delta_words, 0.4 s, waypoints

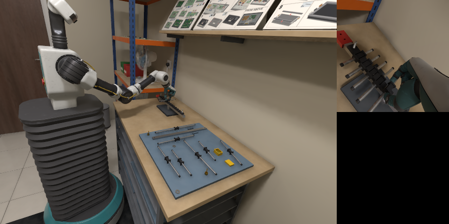R 37 446 1217, -1 100 0, 67 1 74, 16, tips 15 25 124, 15 67 125, 7 44 63, -10 42 56, -22 42 51. Base. Camera 542, 4 42 91, 100 -9 0

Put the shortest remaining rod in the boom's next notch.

R down 12 tipaway 0 close 14t501510497i502488497m500500500r500500500l500500500 B500500500
